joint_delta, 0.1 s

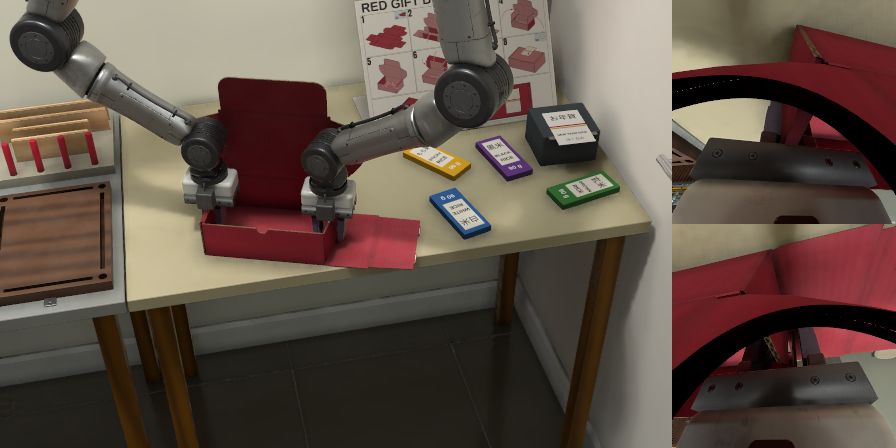R joints -15 20 -67 82 -8 -58 74, 34 -82 25, 0 0 -100, -3 -100 0, 33. L joints 2 30 -93 86 1 -56 91, 40 141 30, 0 0 -100, -3 -100 0, 9. Torso joints 711. Base. Camera -1354 -324 1216, 76 13 -64, 14 -99 -3

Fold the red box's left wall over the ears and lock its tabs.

R490515503549498468497523 L500498500494501504500491
